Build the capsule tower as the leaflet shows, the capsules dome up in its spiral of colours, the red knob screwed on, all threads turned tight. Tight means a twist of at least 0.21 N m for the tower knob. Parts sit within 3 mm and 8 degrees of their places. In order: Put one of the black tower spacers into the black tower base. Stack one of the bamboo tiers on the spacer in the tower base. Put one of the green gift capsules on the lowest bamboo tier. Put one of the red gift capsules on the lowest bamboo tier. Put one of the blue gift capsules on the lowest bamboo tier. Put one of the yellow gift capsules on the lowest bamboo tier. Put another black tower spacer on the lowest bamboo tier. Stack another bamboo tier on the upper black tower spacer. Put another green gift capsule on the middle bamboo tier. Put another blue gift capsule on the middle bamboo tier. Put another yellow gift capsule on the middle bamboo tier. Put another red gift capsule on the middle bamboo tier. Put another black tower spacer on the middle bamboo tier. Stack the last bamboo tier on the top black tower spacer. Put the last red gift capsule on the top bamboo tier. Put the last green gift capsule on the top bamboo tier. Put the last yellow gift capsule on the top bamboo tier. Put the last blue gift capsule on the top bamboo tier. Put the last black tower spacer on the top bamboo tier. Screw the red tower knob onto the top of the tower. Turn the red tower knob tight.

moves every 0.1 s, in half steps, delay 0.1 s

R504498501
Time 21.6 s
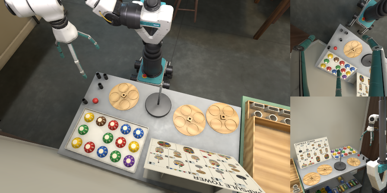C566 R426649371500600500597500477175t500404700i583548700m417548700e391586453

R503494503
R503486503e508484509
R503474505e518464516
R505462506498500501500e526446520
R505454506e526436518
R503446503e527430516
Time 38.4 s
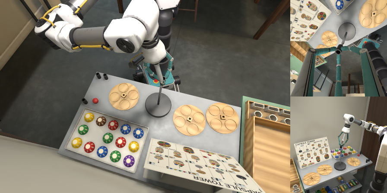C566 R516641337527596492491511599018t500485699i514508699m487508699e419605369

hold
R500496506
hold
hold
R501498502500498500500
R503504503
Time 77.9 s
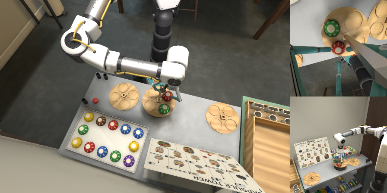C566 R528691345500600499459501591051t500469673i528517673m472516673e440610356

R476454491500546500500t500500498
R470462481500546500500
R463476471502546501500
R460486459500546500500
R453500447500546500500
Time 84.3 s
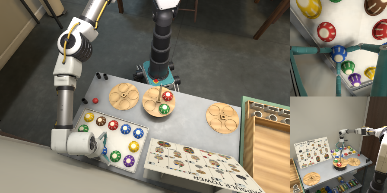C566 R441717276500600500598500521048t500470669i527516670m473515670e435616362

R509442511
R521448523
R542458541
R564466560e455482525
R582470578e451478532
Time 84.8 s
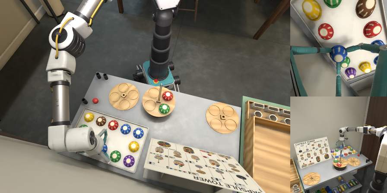C566 R444708278499600499598501521048t500470669i527516670m473515670e428612365

R594470587502502499500m511495495e458482530
R598472593502502499500
R600474595
R600476595
R600476595502502499500
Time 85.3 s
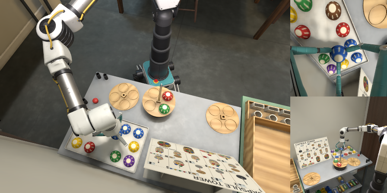C566 R463702296499600499598501520048t500470669i527516670m473515670e418608371

R600476593
R598478593
R600478593
R599480591t500506498i489495495
R591486582
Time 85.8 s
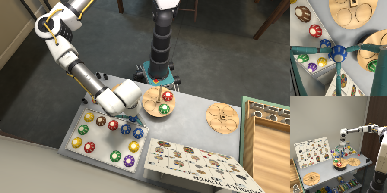C566 R485698317500600499598501519048t500470669i527516670m473515670e417608372

R578494570502502499500
R558504550e518508487
R541510532
R524510517
hold
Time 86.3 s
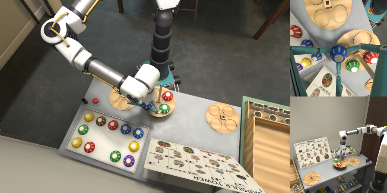C566 R501697330500600500598500518048t500470669i527516670m473515670e422610368

hold
R501498502
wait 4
R502498501t500506499m512496495
R502500501
hold
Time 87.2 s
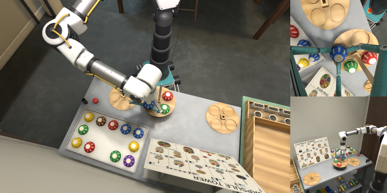C566 R502699331500600501598500518048t500470669i527516670m473516670e423611368

hold
hold
R509508505498500501500
R514520508
R514526508
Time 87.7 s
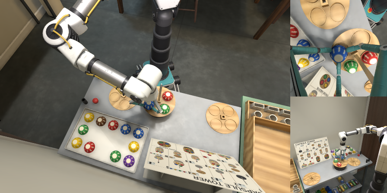C566 R503700331500600500598500518048t500470670i527516670m473516670e424612367

R507522504
R501512502
hold
hold
R501498502
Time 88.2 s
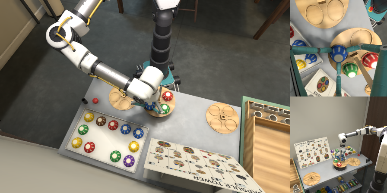C566 R504704332500600500598500518048t500470670i527516670m473516670e424613367

hold
Rt500504498i491496496m509496496
Rt500501500i497499499m503499499
R501494502t500500502i500500502m500500502
R501476502t500499503i501500503m499500503
R499456502t500500502
R498446499t500499501
R495452496
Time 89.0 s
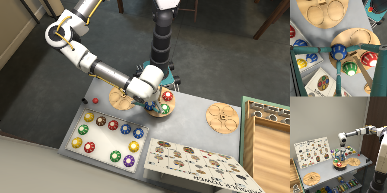C566 R504701332500600500598500518050t500469672i528516673m472516673e424612367

R484464491t500499501
R472474482500502500500t500499500
R451486459500508500500t500503499i496497499m504498499
R435496438500514500500t500500499i500499500m500501500
R429510413500522500500t500502499i497498498m503498498
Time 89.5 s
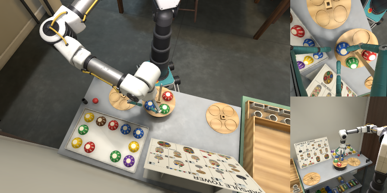C566 R499693328500600500599500517050t500469672i527516673m473516673e421608369

R434520396500530500500t500498499i501501498m499501498
R446526383498536501500i501501498
R459530376498538501500t500499499m498501499
R471534375498540501500e560514459
R477536377498538501500
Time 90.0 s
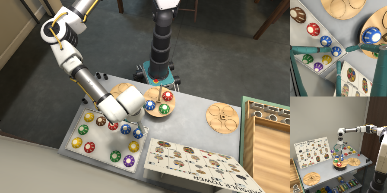C566 R484699302500600500600500492050t500469671i527516671m473516671e426610365

R485536392498534501500
R492536412498526501500
R497534445496518501500
R500530471496510501500
R500520492
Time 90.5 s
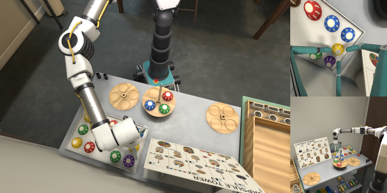C566 R482707282500600501596500471050t500469671i527516671m473516670e440614358

R501510498
hold
hold
hold
R503514505500500500500
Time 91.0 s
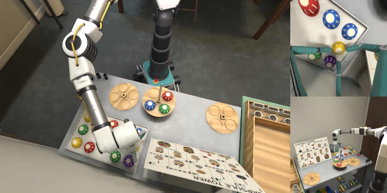C566 R481710281500600499595500470050t500469671i527516671m473516670e440615358

R502530507
R502544507
R503546503
R501542502
R501534502
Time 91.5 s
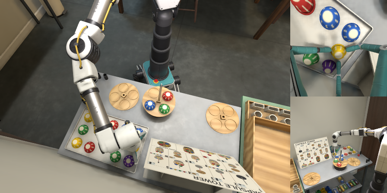C566 R482719281500600500595500470050t500469671i527516671m473516670e443619358

R499522502
R501514502
hold
hold
Rt500501499i498499499m502499499
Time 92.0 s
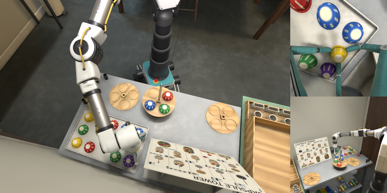C566 R482721281500600500595500469050t500469670i527516670m472516670e444620358

Rt500505498i494497498m506497498
Rt500508497i491495497m509495497
R501504504t500509497i490494497m510494497
hold
R501498504t500507498
R501490504i490495497
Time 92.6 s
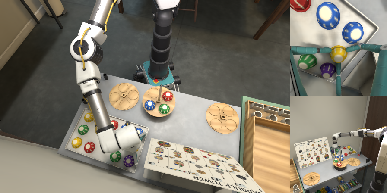C566 R482721281500600499595500470049t500470668i527515669m473516669e444620358

R501480504
R501470502
R501472502
hold
hold
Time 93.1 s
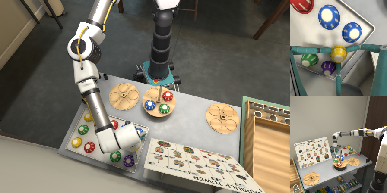C566 R482718281500600499595500470048t500470669i527516670m473516670e443618358

hold
R501476502i490494496m511494495
R501456504
R501446513500498500500
R500450529502492501500
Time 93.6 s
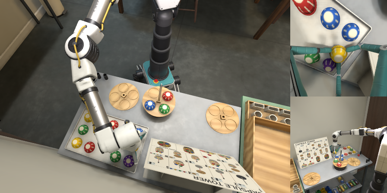C566 R481713281500600499595500470048t500470669i527516670m473516670e441617358

R498456558502484501500
R497460584500474500500
R494464609501468498500
R494466623502464499500
R496468628502462499500
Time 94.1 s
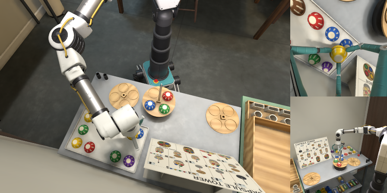C566 R480704299500600499599500488048t500470669i527516670m473516670e424611367

R502472632502460501500
R504474632502458501500
R508476631502458501500
R514478631504458499500m512495495
R521480631504458499500
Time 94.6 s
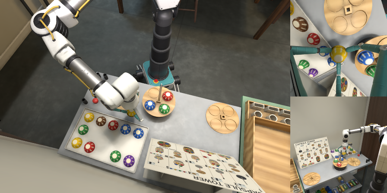C566 R481699325500600499599501516048t500470669i527516670m473516670e412607376

R529484629502458499500e473482530
R541488624502458501500
R559492613502462501500
R576494597502470501500
R592496564502488499500
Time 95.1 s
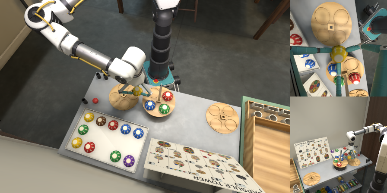C566 R491697353500600499588500547048t500470669i527515670m473516670e409606380

R597496532502504499500
R585496500502516501500
R565500483502520501500
R542506477500516500500
R524510480500510500500t500506499i489495495
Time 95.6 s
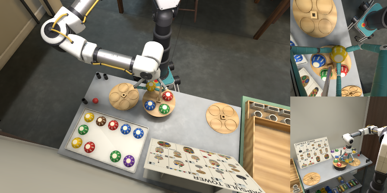C566 R507697354500600501592500540048t500470669i527515670m473516670e421613370

R512510487
R506506493
hold
R502500501498500499500
R501498502
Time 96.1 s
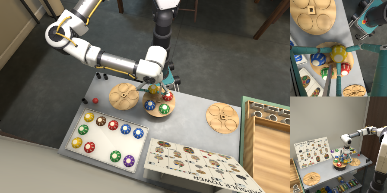C566 R509698352500600501592500538049t500470669i527516670m473516670e423614369

hold
hold
hold
R506510493
R508522488
R508528488
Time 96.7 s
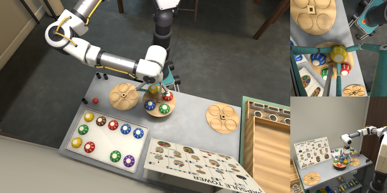C566 R509699352500600500592500538049t500470669i527516670m473516670e423614369

R506524495e504504499
R502514501
hold
R501500502
hold
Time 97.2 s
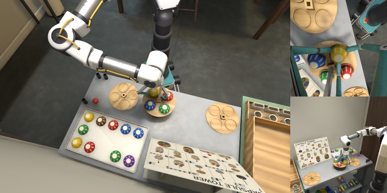C566 R510704350500600500592500538049t500470669i527516670m473516670e424615368

hold
Rt500503499i494498498m506497498
Rt500501500i500500501m500500501
R501486502t500499503i501500503m499500503
R501466504
R501452504
R498452506t500499501
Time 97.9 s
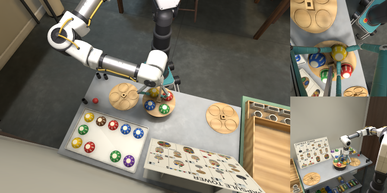C566 R510702350500600500592500538050t500469672i528516672m472516673e424615368

R500460506500498500500
R500470508500494500500t500499500
R499478512500490500500t500499500
R494484515499484502500
R480488519499478502500
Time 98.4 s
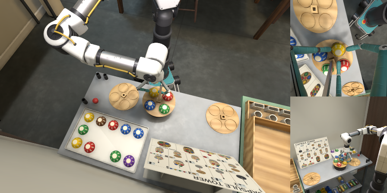C566 R509694352500600500591500541051t500468673i528516673m472516673e423612368

R458490523500472500500
R433494522500474500500
R411498514
R402502499500500500500
R407506484500518500500
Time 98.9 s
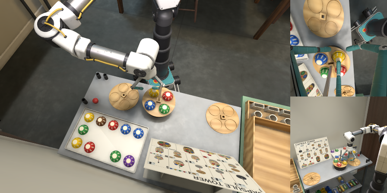C566 R496693355500600500583500556052t500468673i528516673m472516673e410606379

R418504474500528500500
R429500473500530500500
R438494478500526500500
R451490488
R468490495499508502500
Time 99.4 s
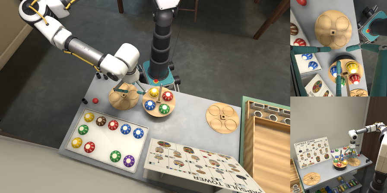C566 R480693350501600500591499541052t500468673i528516673m472516673e402601388

R485494500
hold
hold
hold
hold
Rt500491508i507504508m493504508
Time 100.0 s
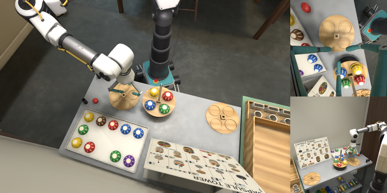C566 R476693349500600500593500538052t500468673i528516673m472516673e400600390

Rt500471521i524514521m476514521
Rt500451525i536521525m464520525
Rt500451516i539523517m461523517
Rt500472506m476514507
Rt500487500i517510500m483510500
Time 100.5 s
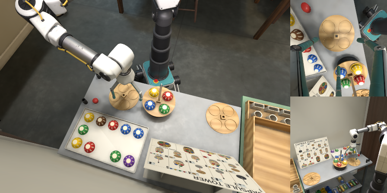C566 R476693349500600500593500538157t500411700i572542700m428542700e400600390

hold
hold
R477498502t500503500i497498500m502499500
R451502498t500509500i491495500m508495500
R416502497t500512500i489494500m510494500
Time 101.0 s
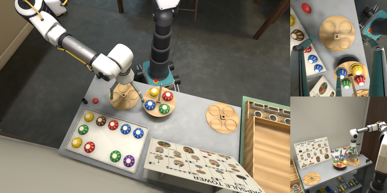C566 R474693349500600500592500538174t500407700i581547700m419547700e400599391

R397502497t500511500i490494500m509495500
R381502495t500511500i490494500m509495500
R376502496t500511500i490494500m509495500
R374502495t500511500i490494500m509495500
R374502495t500511500i490494500m509494500
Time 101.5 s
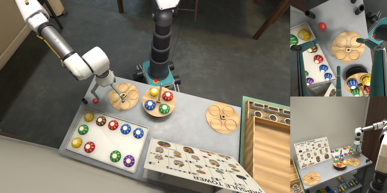C566 R450694348500600500592500538135t500426700i563536699m435538700e392591405

R374502495t500511500i489494500m509494500
R375504493t500511500i489494500m509494500
R381504495500498500500t500511500i489494500m510495500e488478542
R389506495t500511500i490494500m510495500e493486533
R407508496t500511500i490494500m510495500e496492522
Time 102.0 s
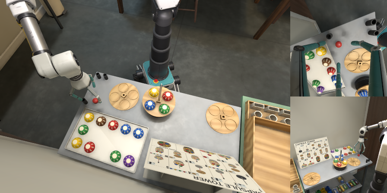C566 R423695346500600500592500539098t500445700i546527699m450529700e388583417

R430512498t500512500i490494500m510494500e497498512
R458518500t500512500i490494500m510494500
R479520500t500512500i490494500m510494500
R493516502t500512500i490494500m510494500
R499508502t500513500i490494500m511494500
